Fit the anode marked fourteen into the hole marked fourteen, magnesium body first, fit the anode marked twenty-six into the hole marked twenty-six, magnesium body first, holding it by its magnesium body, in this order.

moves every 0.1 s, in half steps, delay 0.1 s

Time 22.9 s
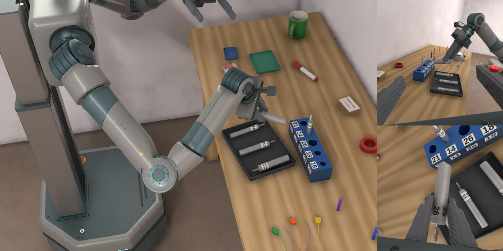C546 R546803554535586538460550423025e463792489 L512775652539510409413473459128e421816742

R543486486546554533500
R546490485546554533500
R546492485546556533500
R548494484546556533500
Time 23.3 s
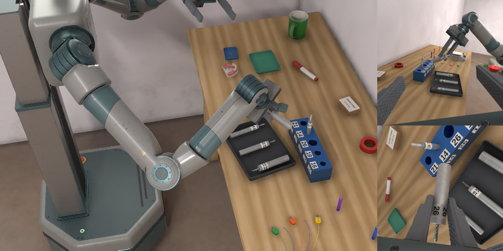C546 R553801552532581549432556452025e466793492 L512775652539510409413473459128e421816742

R550494485546556533500
R551494483546554533500
R551492483545554534500
R554492483544554532500
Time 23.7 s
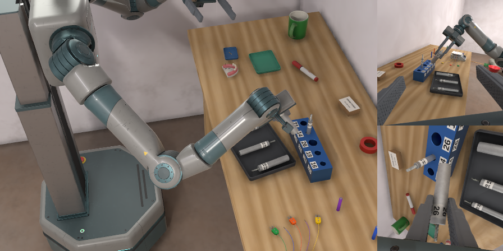C546 R561801550534574558413549488025e467795496 L512775652539510409413473459128e421816742

R555492481544554532500
R557492480544554532500
R558492478546554533500
R564494476546554533500
